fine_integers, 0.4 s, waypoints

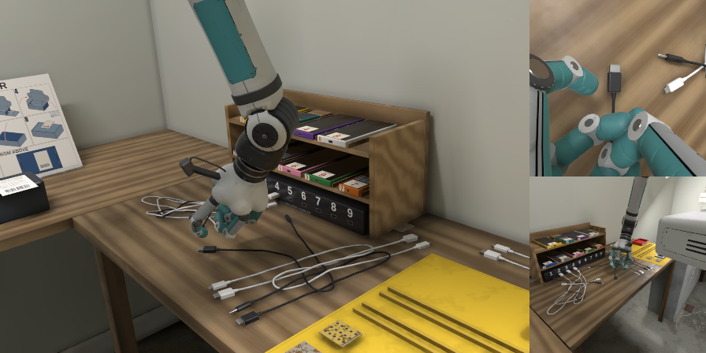R 497 15 52, -19 51 -84, 98 16 -13, 29, tips 0 -39 140, -21 8 90, 11 14 147, 11 2 116, 10 -8 114. Base. Camera 159 -779 459, 45 82 -34, 86 -50 -7
49668,1462,5206,-17326,-19529,-3570,2934,0,-3914,13963,-2106,752,8958,1067,1450,14690,1065,216,11624,1019,-827,11417,0,0,0

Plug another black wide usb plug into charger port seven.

55203,2110,4831,-20191,-17723,-4205,3242,0,-4064,14147,-2008,677,9332,1066,1435,14691,847,-1214,10140,1607,535,9874,0,-4,0
